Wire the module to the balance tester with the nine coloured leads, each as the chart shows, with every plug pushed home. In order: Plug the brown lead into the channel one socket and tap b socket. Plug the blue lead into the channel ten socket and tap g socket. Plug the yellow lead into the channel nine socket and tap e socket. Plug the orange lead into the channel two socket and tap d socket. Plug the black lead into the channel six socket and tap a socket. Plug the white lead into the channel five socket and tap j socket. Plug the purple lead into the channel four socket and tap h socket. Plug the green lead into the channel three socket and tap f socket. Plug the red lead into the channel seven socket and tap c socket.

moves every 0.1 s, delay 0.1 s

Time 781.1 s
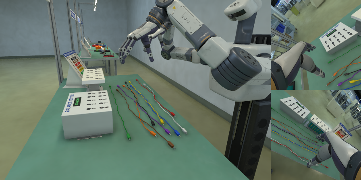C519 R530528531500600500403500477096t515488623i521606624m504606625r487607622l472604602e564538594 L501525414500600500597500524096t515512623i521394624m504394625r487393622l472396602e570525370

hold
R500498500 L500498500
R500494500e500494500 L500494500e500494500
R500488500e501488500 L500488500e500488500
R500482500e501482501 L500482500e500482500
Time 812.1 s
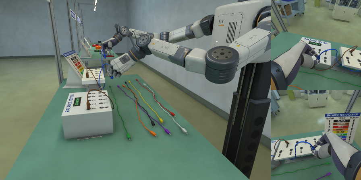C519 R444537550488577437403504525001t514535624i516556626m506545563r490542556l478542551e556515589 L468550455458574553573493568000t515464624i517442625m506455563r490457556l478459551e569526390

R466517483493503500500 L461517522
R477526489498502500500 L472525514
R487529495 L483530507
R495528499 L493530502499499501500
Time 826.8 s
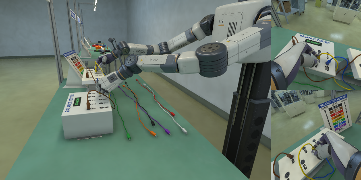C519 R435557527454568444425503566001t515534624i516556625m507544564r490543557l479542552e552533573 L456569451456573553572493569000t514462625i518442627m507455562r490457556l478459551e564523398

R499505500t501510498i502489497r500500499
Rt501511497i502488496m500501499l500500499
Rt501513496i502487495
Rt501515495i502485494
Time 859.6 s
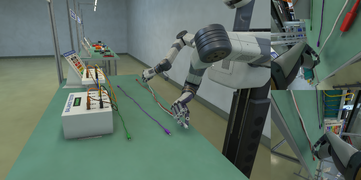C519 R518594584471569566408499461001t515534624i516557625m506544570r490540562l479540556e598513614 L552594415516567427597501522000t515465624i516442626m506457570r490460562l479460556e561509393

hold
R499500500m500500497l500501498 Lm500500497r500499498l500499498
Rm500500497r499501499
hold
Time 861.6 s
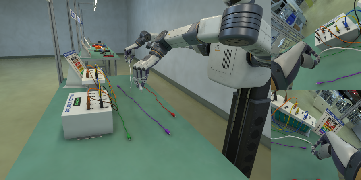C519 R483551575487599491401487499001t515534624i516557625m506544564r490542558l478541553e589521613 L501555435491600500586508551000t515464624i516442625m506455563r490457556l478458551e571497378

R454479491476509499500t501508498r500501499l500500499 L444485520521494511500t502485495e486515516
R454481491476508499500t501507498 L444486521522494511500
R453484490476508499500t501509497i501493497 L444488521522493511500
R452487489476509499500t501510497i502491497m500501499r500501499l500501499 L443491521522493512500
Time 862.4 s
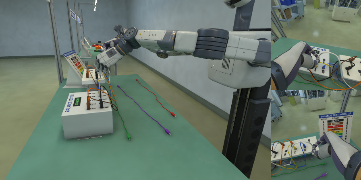C519 R445537564483572433403501526001t515535624i516557625m506545564r490543556l478542551e552536590 L454543453459576550574496567000t515464624i517443625m506455563r490457556l478458551e559511397

R463515491i502485494 L467524516
R471522493 L481537509
R482526496 L492540504
R491526499 L499536502t503486495i501513495
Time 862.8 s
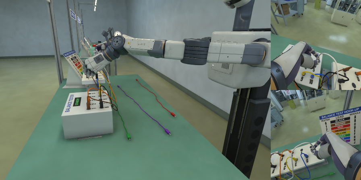C519 R430542560482567428404504528001t515535624i516557625m506545563r490543556l478542551e540532575 L439550459455571554572494569000t515464624i517443625m506455563r490457556l478458551e555519415

R496524501t502513496i502488495 L501530501t502491497i500508497
R498519501t501508498i501492498r500500499 L501523502t502493498i500506498
R499514501500500500500t501506499i501494499 L500517501
R500508500i501494498m500500501r500500501 L500510501m500500501r500500501l501501501
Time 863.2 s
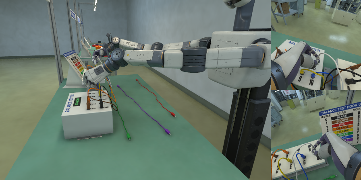C519 R427552559481567429404504528001t515535624i516557625m506545563r490543556l478542551e539534571 L439562460454571554572495569000t515464624i516442625m506455563r490457556l478458551e555526417

R500503500l501499501 L500505500
R500501500 L501503500
hold
Lt500493498i501508498
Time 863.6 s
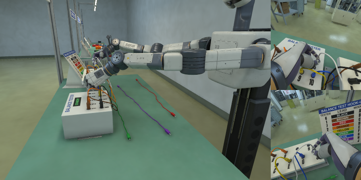C519 R427554559481567428404504528002t515534624i516557625m506545564r490543557l478541552e539535571 L439565460454571554572495569001t516464624i516442625m506455564r490457557l479459552e555527417

hold
hold
hold
hold
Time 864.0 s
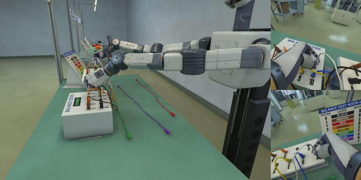C519 R427554559481567428404504528002t515534624i516557625m506545564r490543557l479541552e539535571 L439566460454571553572495569001t515464624i516442626m506455564r490457557l479459552e555527417

R501504501497500500500 L501502501496500503500
R501506502494500501500 L501505502493500506500
R500507502 L501505502
R500505501498500500500 L500505500498500502500
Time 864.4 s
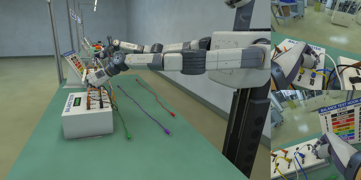C519 R427555559481564426404504528002t515534624i516557625m506545564r490543557l479541552e539536571 L439566460451572550572501569001t515464624i516442626m506455564r490457557l479459552e555528416

R500504500 L500504499
R500505500 L500505499
R500506500 L500506500
R500507500 L500508500t501492498i502509497
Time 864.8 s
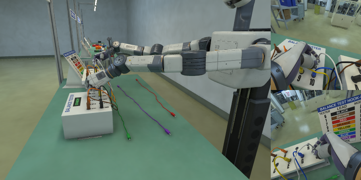C519 R427557560481563425404505528002t515534624i516557625m506545564r490543557l479541552e539537571 L439568460450572549572503569001t515464624i516442626m506455564r490457557l479459552e555529416

R499506500t502508497 Lt501490497i502510496r500500499
Rt502509497i501492498 Lt501489497i502512496m500500499l500499499
Rt501511496i501491497r500500499l500501499 Lt501487496i502513495
Rt501512496i502489496m500500499 Lt501485495i502514495
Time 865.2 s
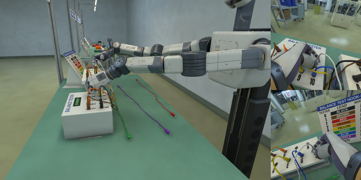C519 R427558560481563425404505528001t516535624i516557625m506545564r490543557l479541552e539537571 L439569460450571549572503569001t516465624i516443625m506455564r490457557l478459552e555529416

Rt501513496i502487495 L499503500t501484495i502516494r500499499
Rt502515495i503486495
Ri502486495
hold
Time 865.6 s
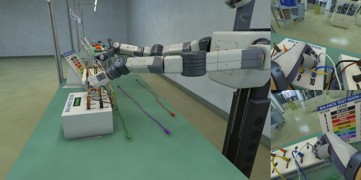C519 R427558560481563425404505528001t516535624i516557625m506545563r490543556l478542551e539537571 L439569460450571549572503569000t516464624i516443625m507455563r490457556l478458551e555529416

R499503500t503522491i503479490 L499504500499500499500t502477491i505523490
R499505500t503526489i504475488 L499505500497500497500t502473488i505527487
R499506500i505474488 L498506501494500494500t502472488
R499506500 L497506502491500491500
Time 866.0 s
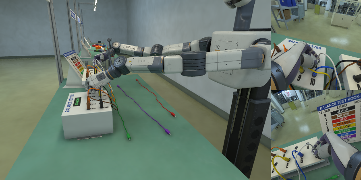C519 R427559560481563425404504528000t516536624i517557625m506545563r490543556l478542551e539537571 L439570460451573548572504569000t516464624i516443625m507455563r490457556l478458551e555529417

R498507500 L496506503489499490500i505527487
R498509500 L498507502491499492500
L499507501495500495500
L499508500
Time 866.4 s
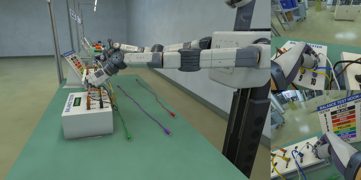C519 R427559560480563425404504528000t516536624i516556625m506545563r490543556l478542551e539538570 L439570460459583538572504569000t516463624i516443625m507455563r490457556l478458551e555528433

hold
hold
R499508500
hold
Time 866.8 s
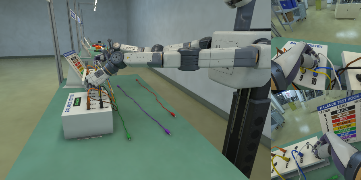C519 R427559560480563425404504528000t516536624i516556625m506545563r490543556l478542551e539538570 L439570460460584537573504569000t516463624i516443625m507455563r490457556l478458551e556528435

hold
hold
hold
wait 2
R499511500 L498508500502500501500
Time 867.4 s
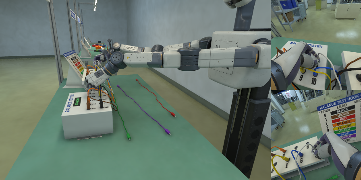C519 R427559560480563425404504528000t516536624i516557625m506545563r490543556l478542551e539538571 L439570460460584537573504569000t516463624i516443625m507455563r490457556l478458551e556528435

R499514500 L499512500504500503500
R498517499 L500515499
R498517499 L500516500
R498517500 L499517501
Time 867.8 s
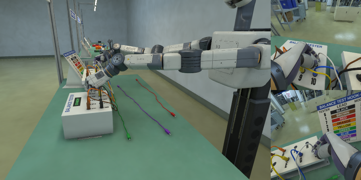C519 R427560560480562425404503528000t516536624i516557625m506545563r490543556l478542551e539539570 L439571460457581540572504569000t517463624i516443625m507455563r490457556l478458551e555529428

R498517500 L498517501
Ri505473487
hold
hold
R498510499 L498509501
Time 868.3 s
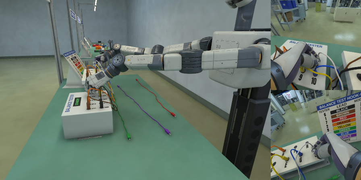C519 R427561560479562424404503528000t517537623i516557625m506545563r490543556l478542551e539539570 L439571460456580540572505569000t518463624i516443625m507455563r490457556l478458551e555530428

R498504499t500519493i503479491 L498502501
R498502499t500507498i501492498 L498500501t500481492i504520491m500500502r500501502l500501501
R499498500t500499500i499501500 L499497500t499496498i501505498m500500504r500501503l501501503
R502488505501499500500t499497500i495503500 L504487496t498507500i498494500m500501510r500502508l501502507
